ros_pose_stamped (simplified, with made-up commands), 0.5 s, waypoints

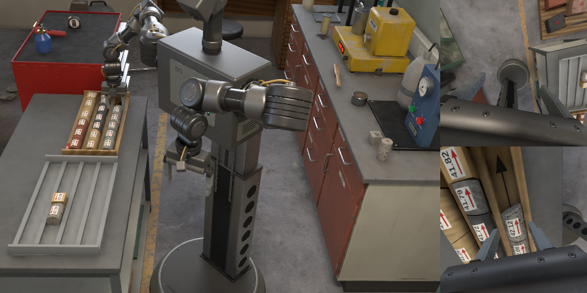R -14 -664 892, 1 -1 -100, -71 70 -1, 59. L 385 246 1242, 0 0 -100, 34 -94 0, 110. Base. Camera 1066 949 2128, -60 -52 -61, -69 72 5
right_pose: {position: {x: -0.0145, y: -0.6638, z: 0.8918}, orientation: {x: -0.385, y: 0.923, z: -0.004, w: 0.002}}
right_gripper: {position: 0.0593}
left_pose: {position: {x: 0.3847, y: 0.2464, z: 1.2418}, orientation: {x: -0.985, y: -0.175, z: 0.000, w: 0.000}}
left_gripper: {position: 0.1100}
base: {forward: 0.0000, left: 0.0000, turn_left: 0.000}

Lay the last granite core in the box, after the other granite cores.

right_pose: {position: {x: 0.0577, y: -0.6092, z: 0.9218}, orientation: {x: -0.578, y: 0.816, z: -0.001, w: 0.005}}
right_gripper: {position: 0.0599}
left_pose: {position: {x: 0.3848, y: 0.2463, z: 1.2421}, orientation: {x: -0.986, y: -0.167, z: 0.001, w: -0.001}}
